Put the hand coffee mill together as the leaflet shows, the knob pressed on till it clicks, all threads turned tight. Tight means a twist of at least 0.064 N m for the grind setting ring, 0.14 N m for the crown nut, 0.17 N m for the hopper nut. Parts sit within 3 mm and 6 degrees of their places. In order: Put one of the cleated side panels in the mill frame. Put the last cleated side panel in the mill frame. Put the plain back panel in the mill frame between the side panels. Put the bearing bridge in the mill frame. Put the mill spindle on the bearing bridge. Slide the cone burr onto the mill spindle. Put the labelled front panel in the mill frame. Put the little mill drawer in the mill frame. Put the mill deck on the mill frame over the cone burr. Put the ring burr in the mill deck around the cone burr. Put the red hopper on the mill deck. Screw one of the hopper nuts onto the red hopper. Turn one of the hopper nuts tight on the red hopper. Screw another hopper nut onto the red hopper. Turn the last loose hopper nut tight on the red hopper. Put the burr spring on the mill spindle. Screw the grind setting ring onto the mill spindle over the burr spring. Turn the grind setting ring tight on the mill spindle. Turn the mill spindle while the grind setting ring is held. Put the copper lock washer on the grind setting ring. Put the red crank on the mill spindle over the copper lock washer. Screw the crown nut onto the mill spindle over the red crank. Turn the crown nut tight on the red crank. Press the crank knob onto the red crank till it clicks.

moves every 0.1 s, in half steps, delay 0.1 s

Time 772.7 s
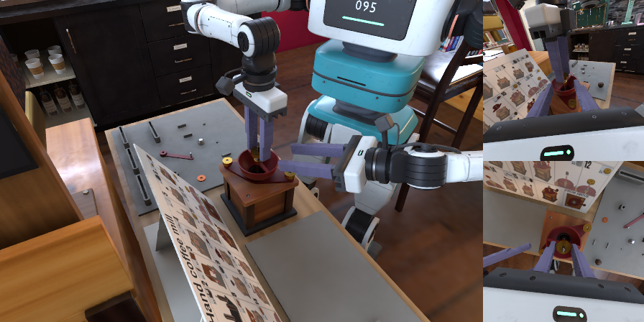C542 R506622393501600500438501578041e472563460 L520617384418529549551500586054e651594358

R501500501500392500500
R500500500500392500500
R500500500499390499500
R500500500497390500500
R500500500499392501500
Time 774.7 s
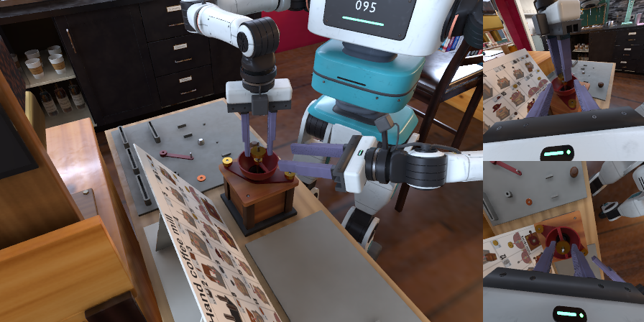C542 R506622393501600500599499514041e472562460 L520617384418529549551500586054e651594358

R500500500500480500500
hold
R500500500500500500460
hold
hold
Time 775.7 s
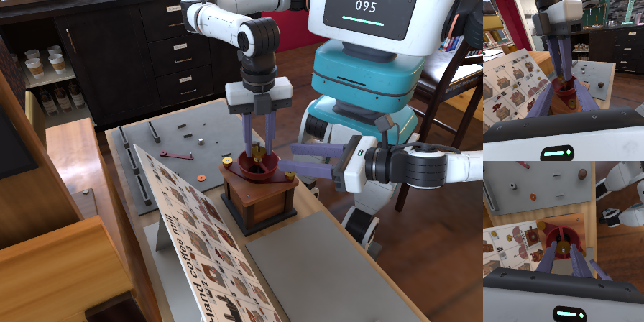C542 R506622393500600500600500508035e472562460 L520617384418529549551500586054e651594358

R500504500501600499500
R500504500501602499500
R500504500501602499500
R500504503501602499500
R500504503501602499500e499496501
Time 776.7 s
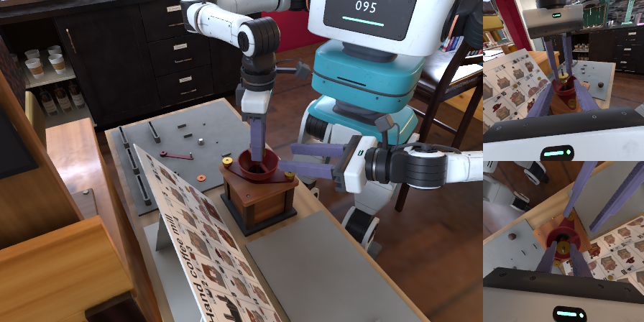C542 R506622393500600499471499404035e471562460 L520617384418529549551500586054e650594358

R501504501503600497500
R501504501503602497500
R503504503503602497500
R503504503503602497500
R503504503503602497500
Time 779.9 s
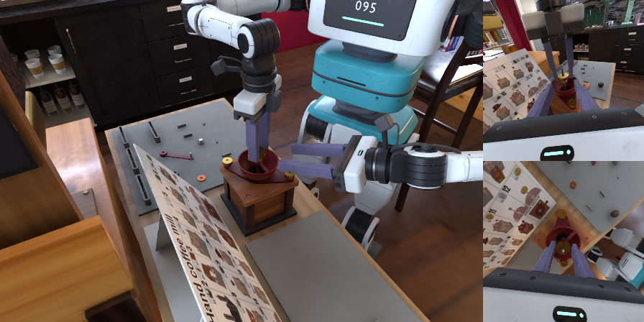C542 R506622393501600500540500592041e472563460 L520617384418529549551500586054e651594358

R500498500499398501500
R500500500499398501500
R500500500499398501500
R500500500500398500500
R500500500500398500500
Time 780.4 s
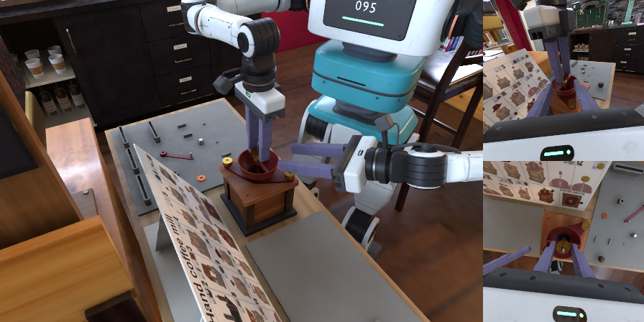C542 R506622393500600500446501584041e472563460 L520617384418529549551500586054e651594358

R500500500500400500500
R500500500499398499500
R500500500499398499500
R500500500499398501500
R500500500499398501500
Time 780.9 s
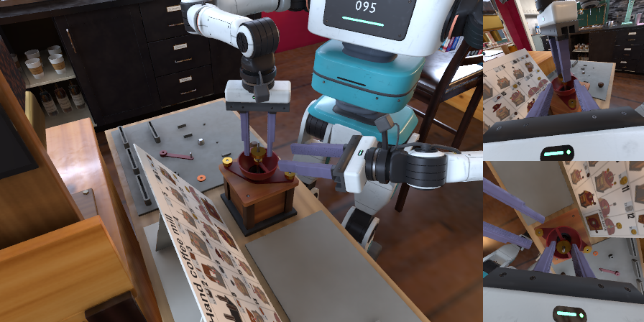C542 R506622393501600500400501502041e472563460 L520617384418529549551500586054e651594358

R500500500500398500500
R500502500500398500500
R500500500500398500500
R500500500500398500500
R500500500500398500500
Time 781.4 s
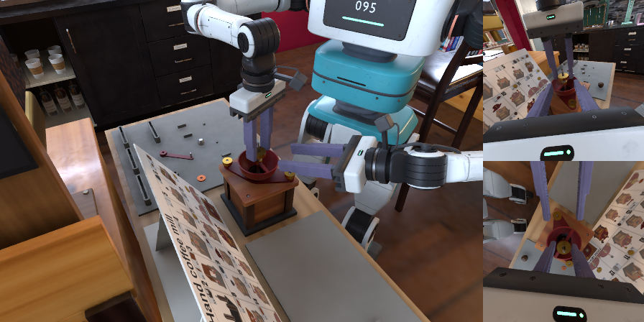C542 R506622393501600500443500418041e472563460 L520617384418529549551500586054e651594358

R500500500500400500500
R500500500500400500500
R500500500499398499500
R500500500499398499500
R500500500499398501500
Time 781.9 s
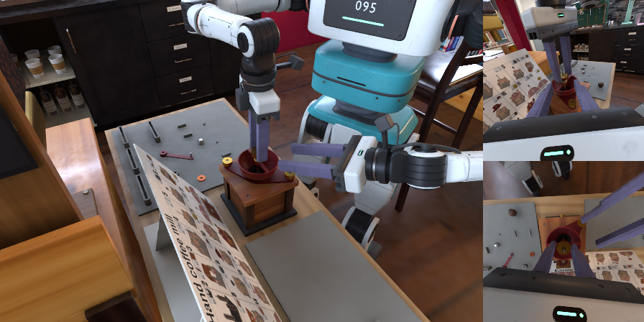C542 R506622393501600500535499406041e472563460 L520617384418529549551500586054e651594358

R500500500499398501500
R500500500500398500500
R499500499500398500500
R500500500499398501500
R500500500499398501500
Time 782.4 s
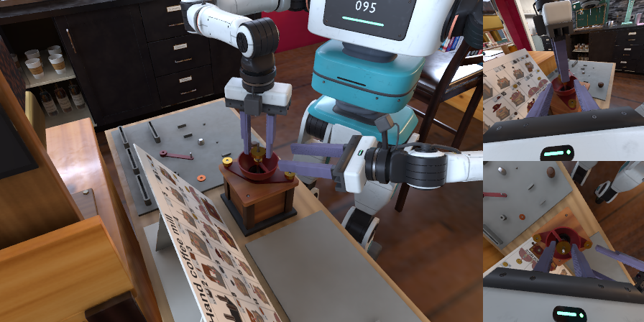C542 R506622393501600500597499477041e472563460 L520617384418529549551500586054e651594358

R500500500500422500500
R500500500500464500500
hold
hold
R500500500500500500460
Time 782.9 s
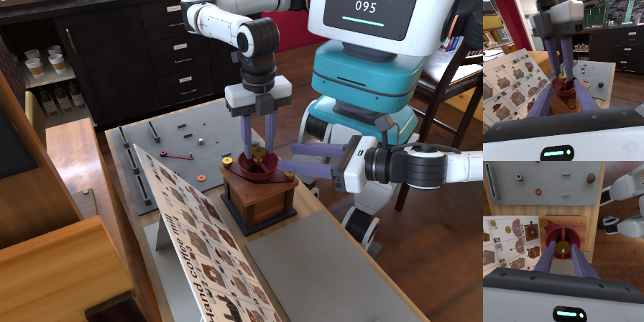C542 R506622393501600500595499532041e472563460 L520617384418529549551500586054e651594358

hold
hold
hold
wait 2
R500502500500524500500
R500502500500564500500
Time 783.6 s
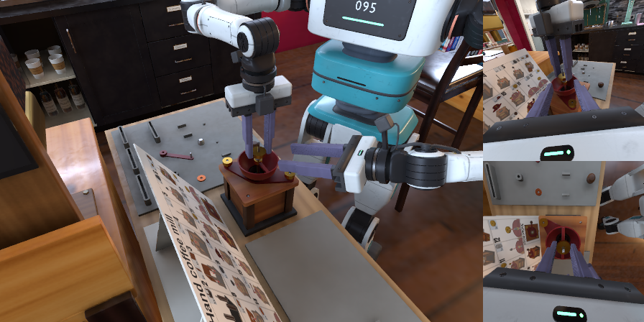C542 R506622393501600500595499532035e472563460 L520617384418529549551500586054e651594358

R500504500500592500500
R500504500501600499500
R500504500501602499500
R500506500501602499500
R500506500501602499500
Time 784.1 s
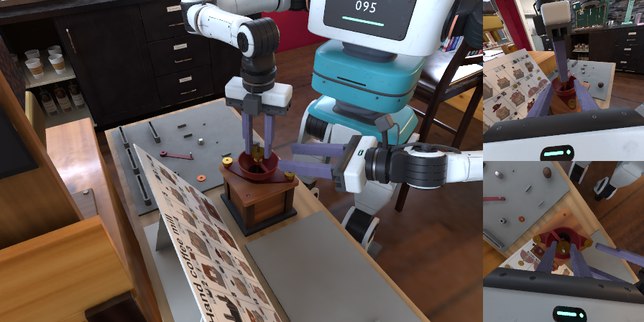C542 R506622393501600499588499453035e472563460 L520617384418529549551500586054e650594358

R499504501501602499500e499494501
R500504503503602500500
R500506503503602500500
R500504503501602499500
R500504503501602499500
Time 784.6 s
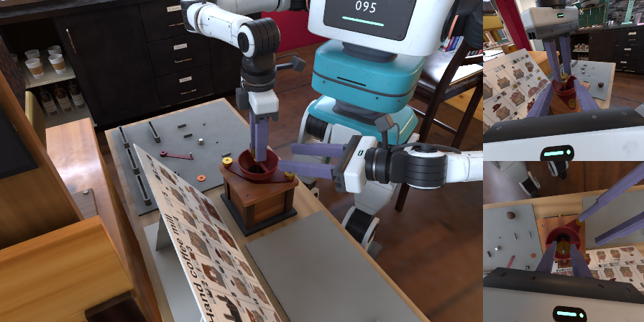C542 R506622393500600499511499401035e472562460 L520617384418529549551500586054e650594358

R501506501503602497500
R501506501503602497500
R501504501501602499500
R503504503501600499500
R501504501503600497500
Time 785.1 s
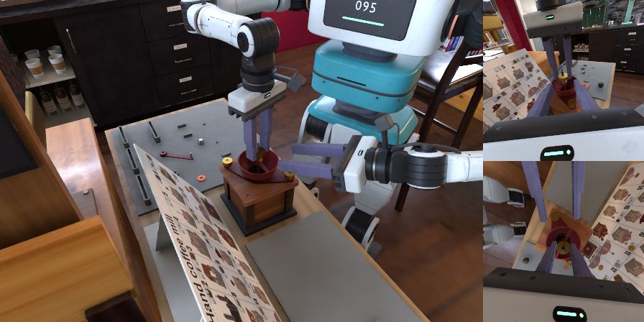C542 R505622393500600499423499436035e472563460 L520617384418529549551500586054e650594358

R501504501503602497500
R503504503503602497500
R503504503501602499500
R504504501501602499500
R503504500500602497500
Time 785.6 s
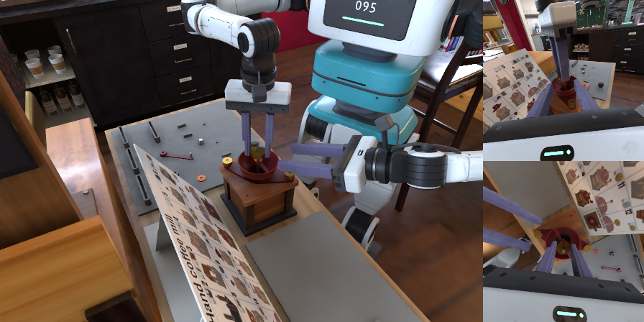C542 R505622393500600499404500527035e472563460 L520617384418529549551500586054e650594358

R503506500500602497500
R503506500500600497500
R503504500500600497500
R503504500500602497500
R503504500500602497500
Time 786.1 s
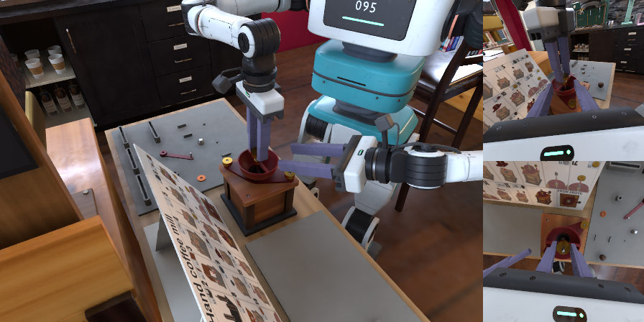C542 R505622393500600500469500595035e472564460 L520617384418529549551501586054e650594358

R501504499500602500500
R501504499500602500500
R500504500500602500500
R500504500499578499500
R500504500500536500500
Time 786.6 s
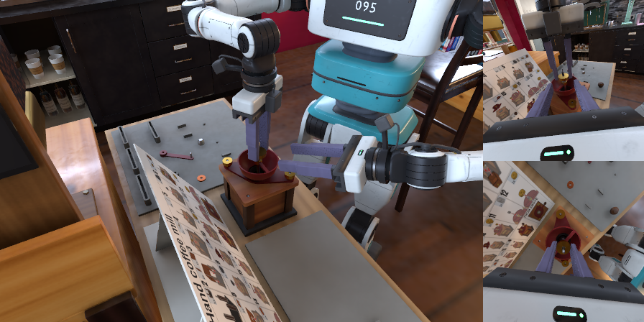C542 R506622393500600500561500579035e472565460 L520617384418529549551500586054e651594358

R500504500500510500500
hold
hold
R500504500500498500510
R500504500500498500506
hold
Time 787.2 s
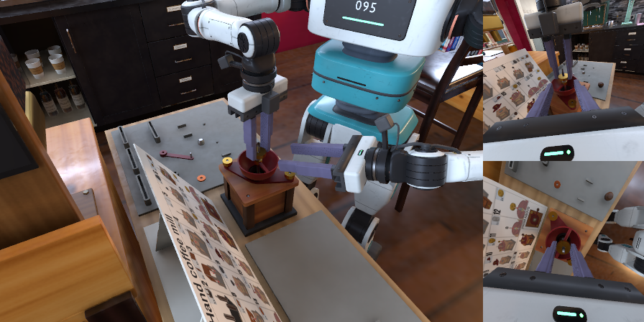C542 R506622393500600499574500568035e472565460 L520617384418529549551500586054e651594358

hold
hold
hold
R501496499
R501486499
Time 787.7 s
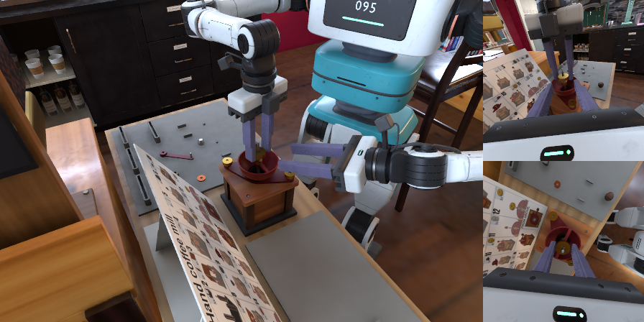C542 R506623393500600499573500568041e472565460 L520617384418529549551500586054e651594358

R501480499
R500480500
R500486500500482500472
R500494500500448500500
R500500500500426500500
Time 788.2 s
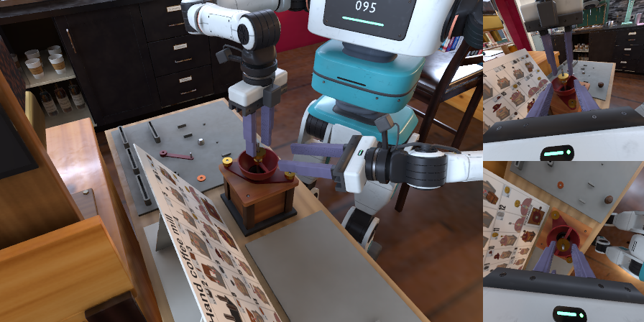C542 R506618393501600499565500576041e472563460 L520617384418529549551500586054e651594358

R500500500500420500500
R500500500500418500500 L493502505
R500500500500418500500 L481506512
R500500500500438500487 L468512520
R500500500499472501500 L462516524
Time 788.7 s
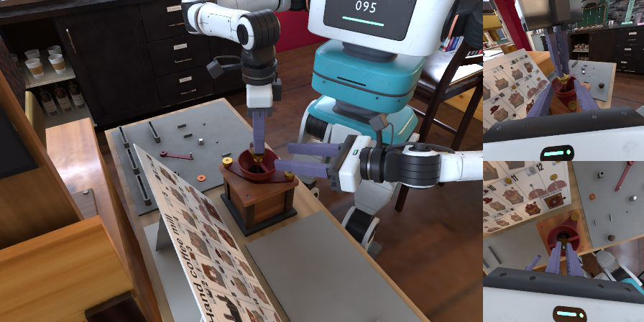C542 R506618393501600500496500600005e472563459 L517618386418529549551500586054e649595358

L456516528
R500500500500500500500 L455516529
L460514523
L470512518
L481506512
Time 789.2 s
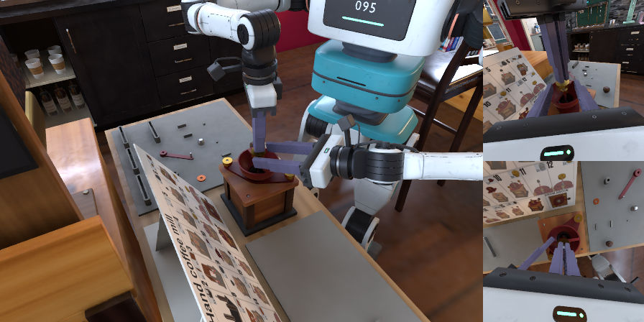C542 R506618393501600500489500599004e472563459 L506622393418529549552500586054e637598358

L492502506
hold
hold
L500500500500500500497
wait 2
L500500500500500500497
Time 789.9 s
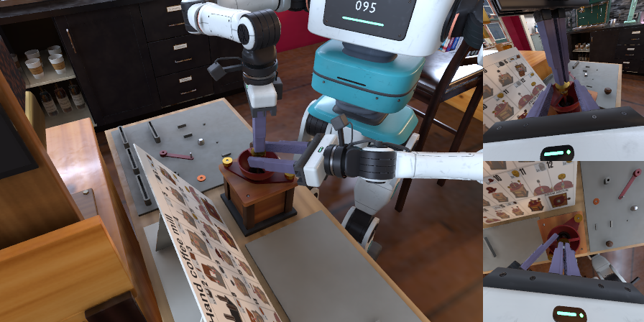C542 R506618393501600500489500599004e472563459 L504623394418529549551500586051e635599358

hold
L500500500500500500497
hold
L500500500500500500497
hold
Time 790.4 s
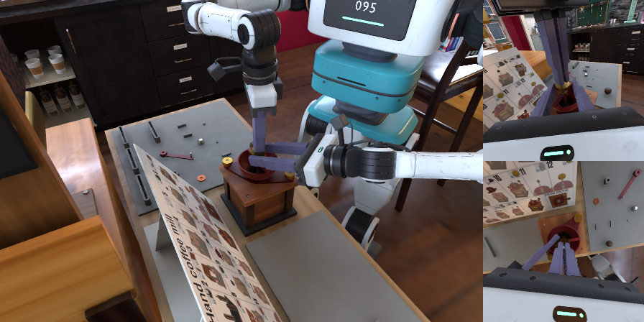C542 R506618393501600500489500599004e472563459 L504623394418529549551500586045e635599358

L500500500500500500497
hold
L500500500500500500497
hold
L500500500500500500497
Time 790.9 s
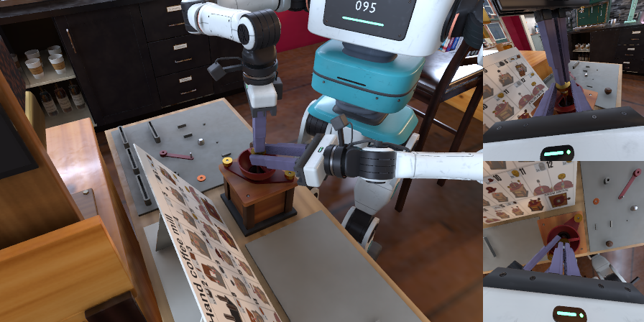C542 R506618393501600500489500599004e472563459 L504623394418529549551500586036e635599358

hold
L501500501500500500497
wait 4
R499500499500458500500
R499500499500416500500
R499500499499402501500
R499500499497402500500
